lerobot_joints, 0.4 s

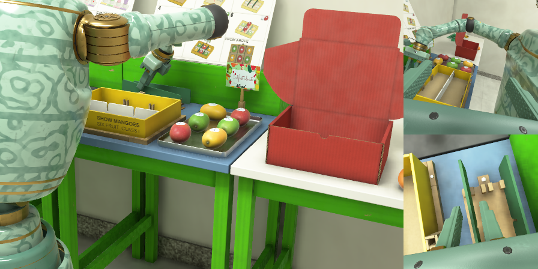R joints 110 38 -111 85 -77 55 -63, 613 -132 855, 14 51 -85, 99 -15 7, 27. L joints 31 42 22 134 -76 93 -54, 346 195 1117, 2 -100 -7, -100 -2 0, 110. Torso joints 216. Base. Camera -1081 -784 1334, 91 24 -34, 27 -96 4
{"right_j1.pos": 110.0, "right_j2.pos": 38.2, "right_j3.pos": -111.0, "right_j4.pos": 85.0, "right_j5.pos": -76.8, "right_j6.pos": 55.0, "right_j7.pos": -62.8, "right_grip.pos": 25, "left_j1.pos": 31.3, "left_j2.pos": 41.8, "left_j3.pos": 22.2, "left_j4.pos": 134.0, "left_j5.pos": -76.2, "left_j6.pos": 93.4, "left_j7.pos": -53.6, "left_grip.pos": 100, "t1.pos": 216.1, "forward.pos": 0.0, "left.pos": 0.0, "turn_left.pos": 0.0}

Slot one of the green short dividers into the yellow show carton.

{"right_j1.pos": 108.8, "right_j2.pos": 37.9, "right_j3.pos": -111.0, "right_j4.pos": 84.5, "right_j5.pos": -77.0, "right_j6.pos": 53.9, "right_j7.pos": -62.8, "right_grip.pos": 25, "left_j1.pos": 31.3, "left_j2.pos": 41.8, "left_j3.pos": 22.2, "left_j4.pos": 134.0, "left_j5.pos": -76.2, "left_j6.pos": 93.4, "left_j7.pos": -53.6, "left_grip.pos": 100, "t1.pos": 216.1, "forward.pos": 0.0, "left.pos": 0.0, "turn_left.pos": 0.0}
